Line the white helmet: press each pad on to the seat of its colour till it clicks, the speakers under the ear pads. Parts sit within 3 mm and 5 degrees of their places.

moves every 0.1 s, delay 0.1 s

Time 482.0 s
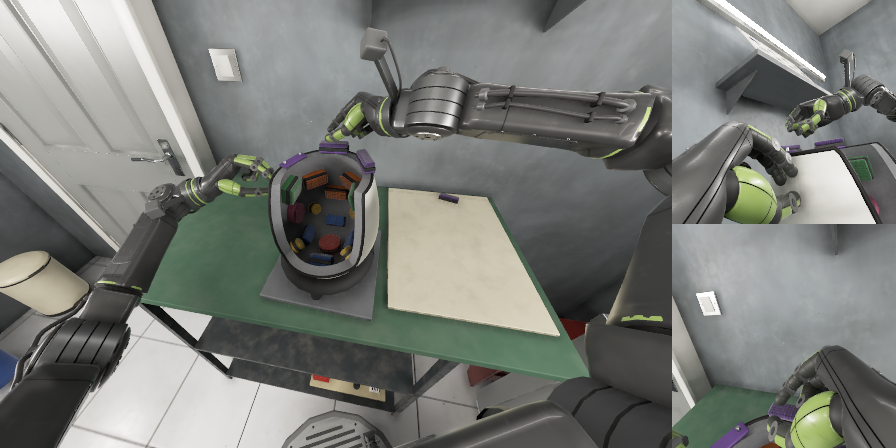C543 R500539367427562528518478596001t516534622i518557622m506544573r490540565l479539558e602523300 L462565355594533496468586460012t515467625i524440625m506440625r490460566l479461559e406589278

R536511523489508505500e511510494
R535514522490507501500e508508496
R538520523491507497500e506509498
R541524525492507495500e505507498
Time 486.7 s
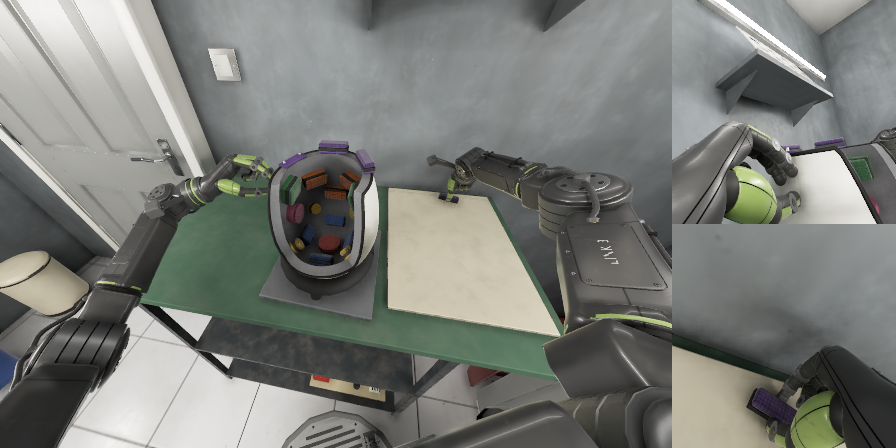C543 R602615414504600508548492587007t516531624i516562625m506544573r490540565l479539559e592550314 L462565355594533496468586460012t515467625i524440625m506440625r490460566l479461559e406589278

Rt504534485i506467484m500500497r500500497l501501497
R499496498t503529488i505471487m500500497
R499492498t503524491i504476490m500500497r500500497l500500498
R500487498t502518494i502482493m500500497r500501497l500500498
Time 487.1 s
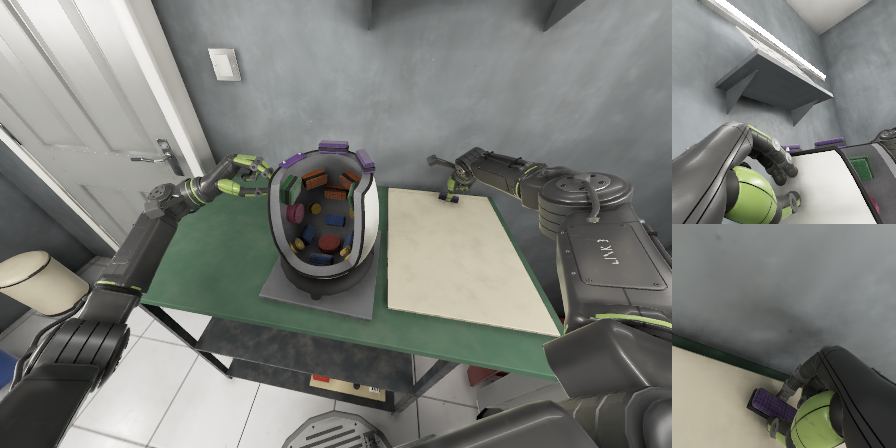C543 R601614414504600507548492587006t515532624i516562625m506544569r490540561l479540555e592550314 L462565355594533496468586460012t515467625i524440625m506440625r490460566l479461559e406589278

R500483498t502512497i499487496m500500497l500500498
R499487498t505510498i494488496m500500497r500501497l500501498
Rt505509498i499491497m500500497l500501498
Rt504507498i500494498r500501498
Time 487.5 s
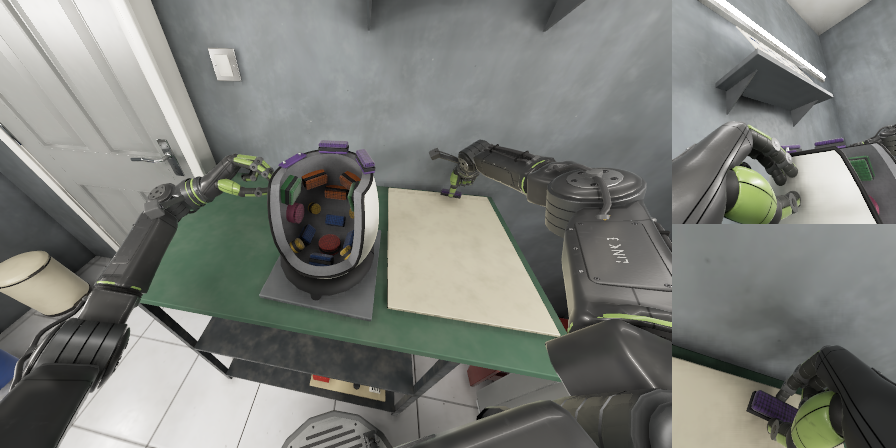C543 R602609414504600508548491587007t514530624i516562625m506544566r490541558l478540553e593548313 L462564355594533496468586460012t515467625i524440625m506440625r490460566l479461559e406589278

Rt501505499i500496499m500501499l500501499
R498498498t500506499m500501501r500501500l501500501
R496491498500499500500t499510497i501491497
R492482497500498501500t500512497i502489497m500501500l501500500
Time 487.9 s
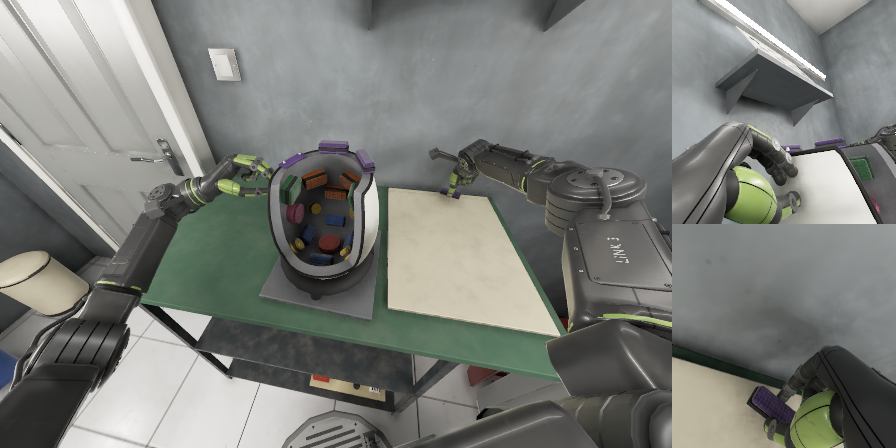C543 R602609414504600507548492587009t517530624i515563625m506544564r490542557l478541552e593548313 L462565355594533496468586460012t515467625i524440625m506440625r490460566l479461559e406589278

R480476496499496503500t500510497m500500499r500501499
R468475494497493504500t501513496i502487496l500501499
R457474492497490505500m500500499e498486500
R450472491498487506500t501512496e499485498
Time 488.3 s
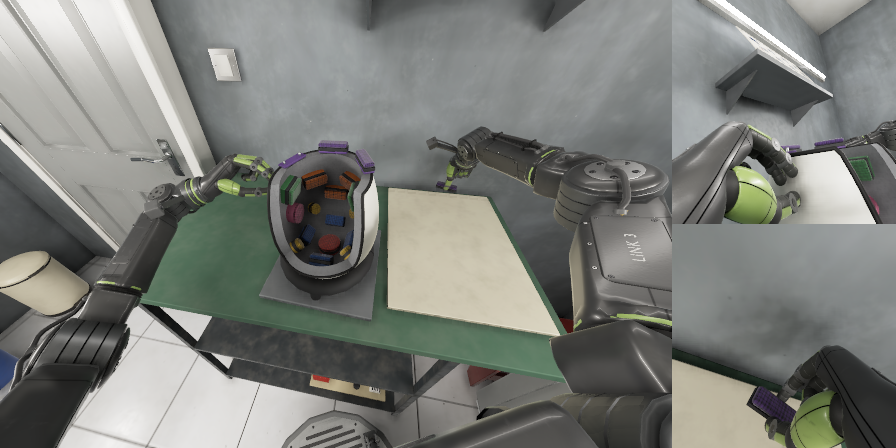C543 R593601413500600506542495591008t516531624i516563625m506545564r490543557l479542552e594543312 L462564355594533496468586460012t515467625i524440625m506440625r490460566l479461559e406589278

R448471490498486506500t500511497e498488498
R448471489499486506500e496489501
R447471489500485505500t500514496i502486496e494488501
R447470488500485505500
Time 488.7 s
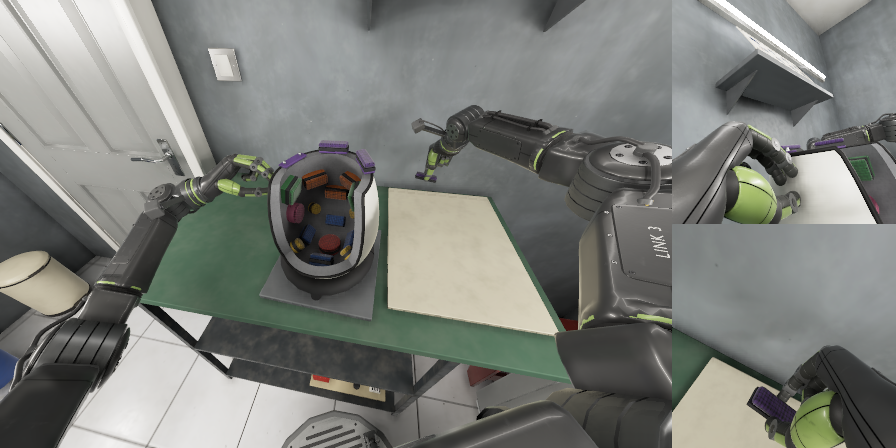C543 R571589410491600502523500597008t516531624i515563625m506545563r490543556l478542551e594537311 L462565355594533496468586460012t515467625i524440625m506440625r490460566l479461559e406589278

R448471487501485504500
R448471487502485504500t501512496i502488496
R448470486502485504500t501511497i502489497
R448470485503485504500t500509497i501491497e488489504
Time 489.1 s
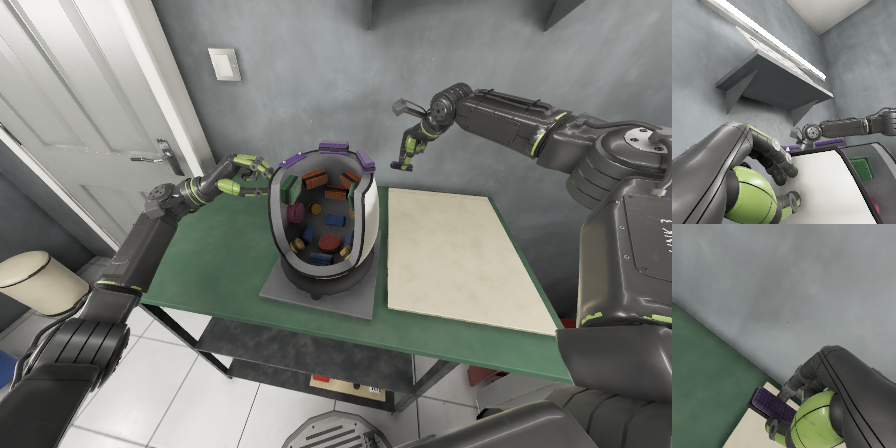C543 R548576405484599501500499600008t516531624i515563625m506545563r490543556l478542551e592533311 L462564355594533496468586460012t515467625i524440625m506440625r490460566l479461559e406589278

R448470485504486504500
R449470484504486503500
R449471482505485502500t501513497i502488497
R449471482505485503500t502519494i503482494e483490504
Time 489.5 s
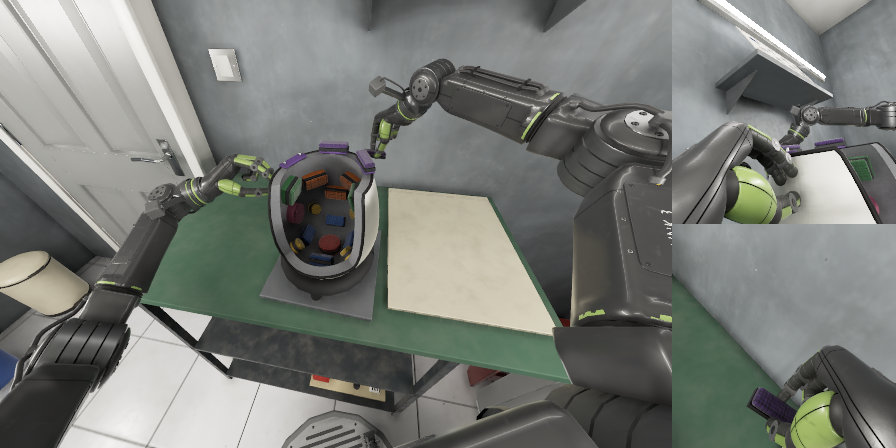C543 R525563398479598502478493597008t515530624i515563625m506545563r490543556l478542551e587528313 L462565355594533496468586460012t515467625i524440625m506440625r490460566l479461559e406589278

R450471480505486502500t502521494i503480493
R451471479506486501500t501517495i503482494
R453474478505486501500t501514496i503485495
R457478477504487500500t501511497i502488497
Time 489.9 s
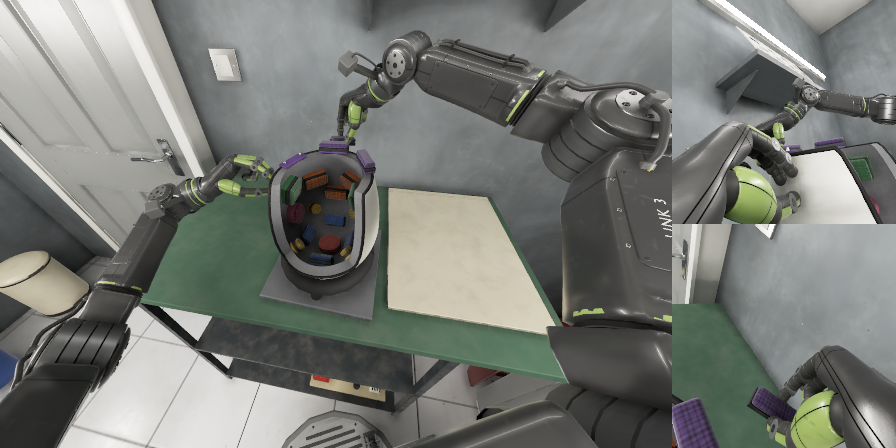C543 R502551390477597506457484589007t516531624i515563625m506545563r490543556l478542551e580524314 L462565355594533496468586460012t515467625i524440625m506440625r490460566l479461559e406589278

R463483476504488497500t500508498i501491498e480490502
R467486474503487495500t500506498i500493498e480488500
R470490469502486492500t500504499i500494498m500500501r500500501l500499501
R473495464502485487500i501495498m500499503r500499502l500499502
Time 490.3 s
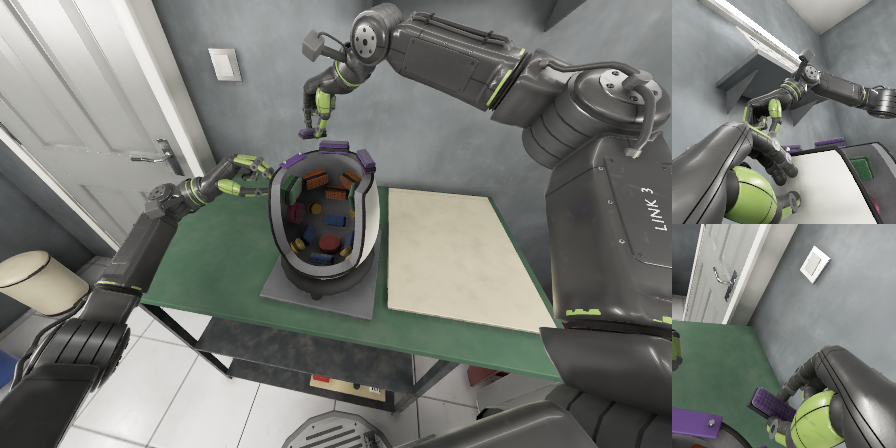C543 R485543380480598506439482577008t515531624i515563626m506545563r490543556l478542551e571519315 L462565355594533496468586460012t515467625i524440625m506440625r490460566l479461559e406589278

R479500464501485485500t501504499i501496499m500499504r500499503
R486503469500487486500t501507498i501493498l501499502
R493505478499491490500t501511497i501489497m500500501l501500501
R497506486499494494500t501516495i502484495m500501499r500500499l500500499
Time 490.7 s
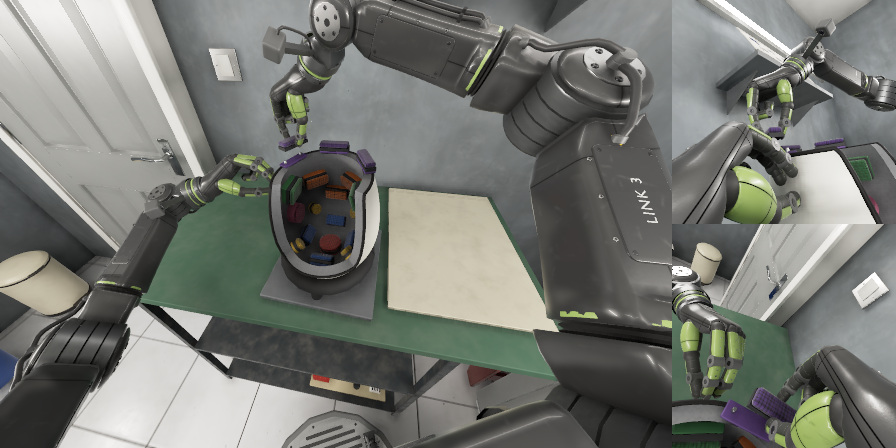C543 R477543366499600506422496562008t516530624i515563625m506544566r490542559l478541553e563515315 L462565355594533496469586460012t515467625i524440625m506440625r490460566l479461559e406589278

R499505493t501517495i503482494m500501498r500501498
Rm500501498r500501497l500501498
Ri503484495m500500498
Rt501515495i502485495m500500498l500501499
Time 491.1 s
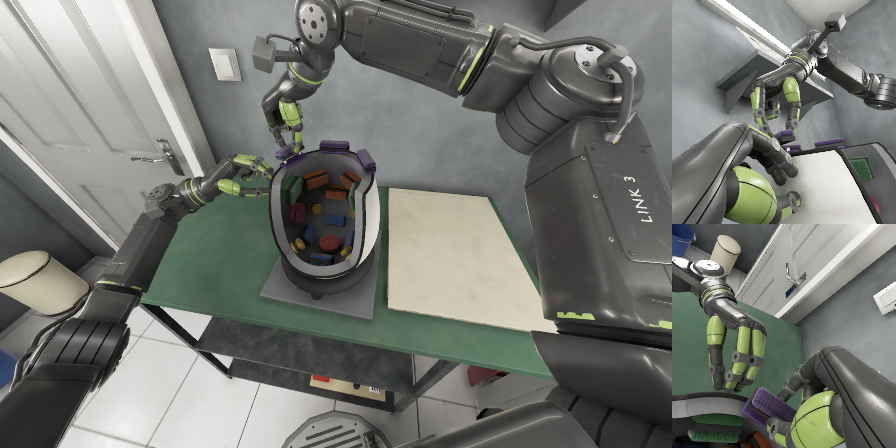C543 R476546362504600505418501558007t515531624i515562625m507545565r490543558l478541552e561515315 L462565355594533496469586460012t515467625i524440625m506440625r490460566l479461559e406589278

R501499499t501513496i502487496
Rt501512497i502488497
Rt501511497i502489497
R502500500t501510497
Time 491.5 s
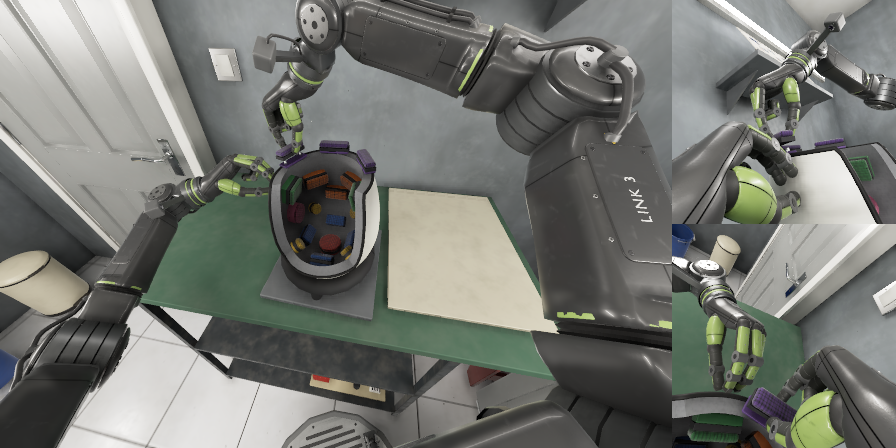C543 R476546362504600505418501558008t515531624i515563625m507545563r490543556l478542551e561515315 L462565355594533496469586460012t515467625i524440625m506440625r490460566l479461559e406589278

Rt501508498i501491497
Rt501506499i501493498m500500501
Rt500505499i500494499m500500502r499500501l501499501
Rt501507498i501494498
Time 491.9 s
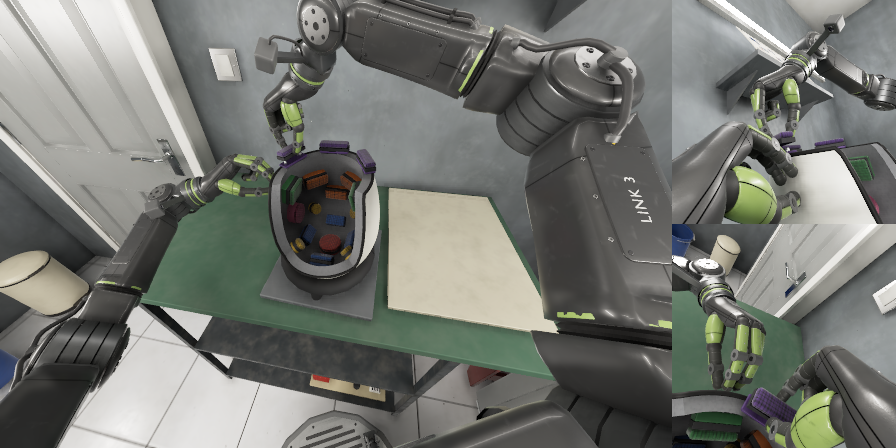C543 R476546363504600505418500558008t515530624i516563625m507545563r490543556l478542551e562515315 L462565355594533496469586460012t515467625i524440625m506440625r490460566l479461559e406589278

R501499498
R502501498501503500500t501506499i501495499m500500501r500499501
R502502499501505500500t500507498i500493498m500499502r500499501l500500501
R502501499t500512497i501488497
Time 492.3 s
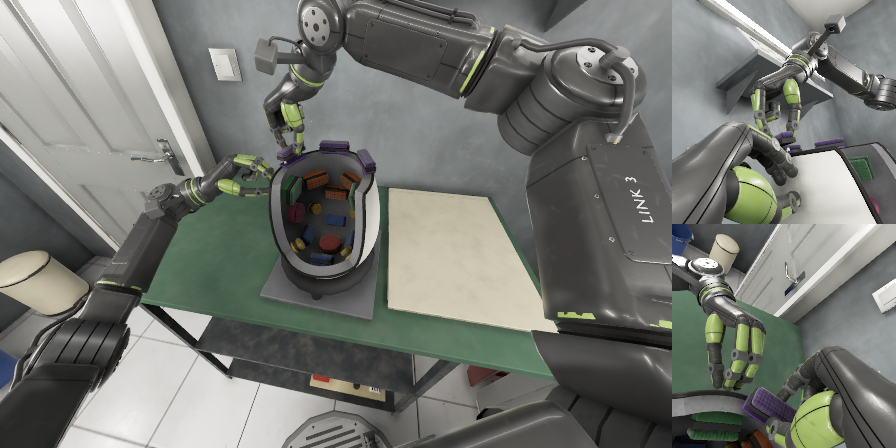C543 R476546362504600505420500559009t516530624i516563625m507545565r490542558l478541552e562515315 L462565355594533496469586460012t515467625i524440625m506440625r490460566l479461559e406589278

Rt501514496i502485495m500500499r500501500
Rt501512497i502487496r500501498l500500499
Rt501511497i502489497m500501498
Rt501509498i501491498m500501498l500501498
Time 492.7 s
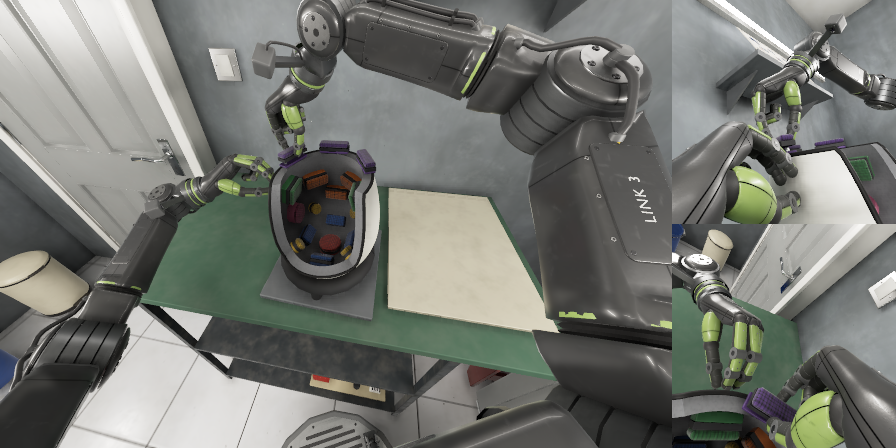C543 R477547363504600505421500561007t515531624i515563625m507544565r490542558l478541553e563514315 L462565355594533496469586460012t515467625i524440625m506440625r490460566l479461559e406589278

R500500498t501508498i501492498
R500501498500499501500t501507498i501492498
R500502499t501505498i501494498m500499501r500500501l501499501
R501501499t501504499i501495499m500499503r500499502l501499502
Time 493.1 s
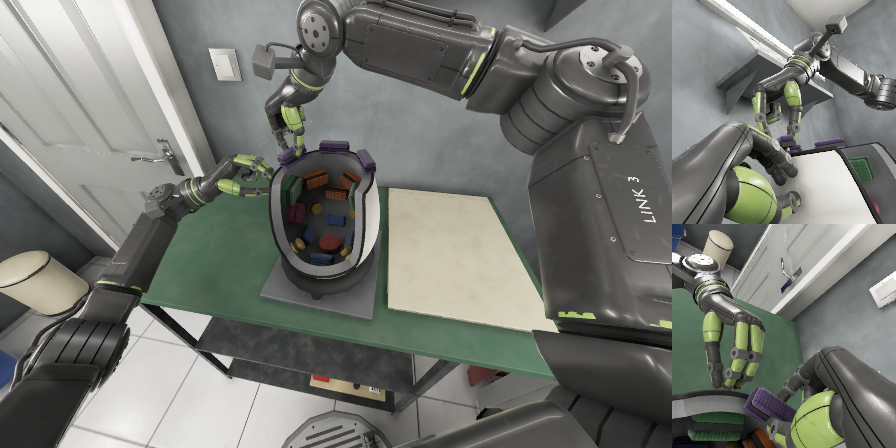C543 R476547362504600505421500561008t515530624i515563626m507545563r490543556l478542551e563515315 L462565355594533496469586460012t515467625i524440625m506440625r490460566l479461559e406589278

R501501499t500504499i500497499m500499504r500499503l501499503e500498499
R501502499t500508498i501493498
R501502499t501512497i502489497m500500501r500501500l501500500
R501503499t501513497i502488497m500501498r500501498l500501498
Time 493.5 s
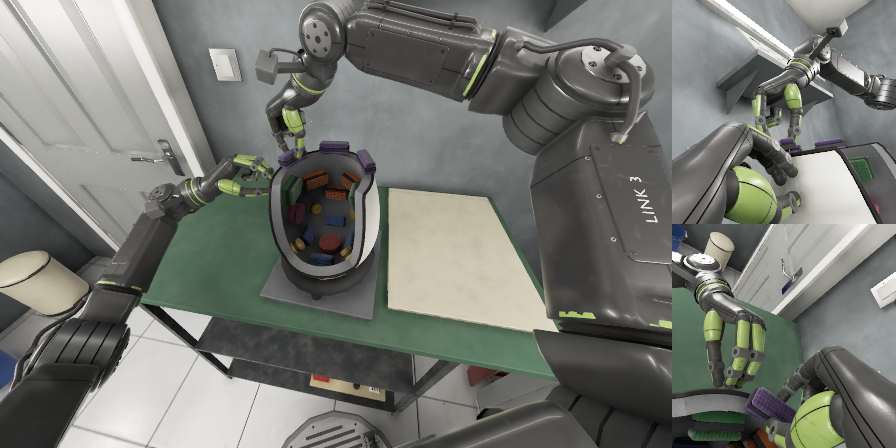C543 R476549362503600505421499561008t515530624i515563626m507544566r490542559l478541554e563515315 L462565355594533496469586460012t515467625i524440625m506440625r490460566l479461559e406589278

Rt501515496i502486496
R501502499m500501497r500501498
Rt501512497i502487496l500500499
Rt501509498i502490497r500500499
Rt501506498i501494498
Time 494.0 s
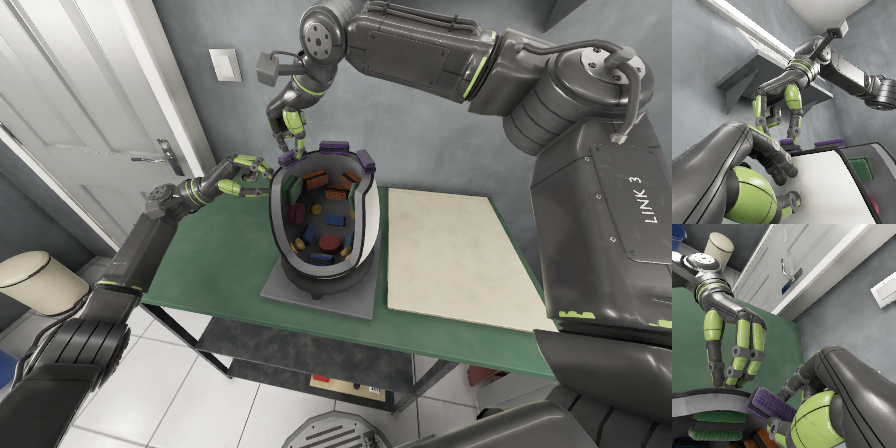C543 R476549363503600506421499561008t515531624i516562626m507545563r490543557l478542551e563515315 L462565355594533496469586460012t515467625i524440625m506440625r490460566l479461559e406589278

R501500498t500502500i500498500
R501499498t500499500i500501500m500500501r500500501l500500501
R501499498501500500500t500497500i500503500
R500497498t500496500i500504500 L499498498
R500490498500500500500 L493495495500500502500
